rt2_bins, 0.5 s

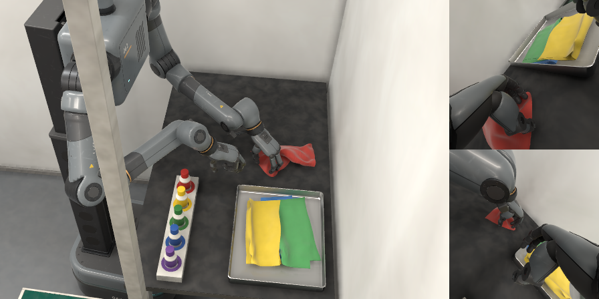R 430 -77 121, 1 0 -100, 93 37 1, 50, tips 17 14 124, 27 80 125, 6 80 125, -13 40 66. L 545 58 18, 0 -1 -100, -93 38 -1, 45, tips 17 -17 124, 26 -78 125, 6 -78 125, -13 -40 67. Base. Camera 651 -1232 1492, -13 66 -74, 98 22 2

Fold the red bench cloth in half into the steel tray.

0 128 128 128 128 128 128 122 128 128 128 128 128 128 128 128 128 128 128 128 120 138 147 129 129 128 138 128 128 128 128 129 128 128 129 128 128 128 128 128 128 128
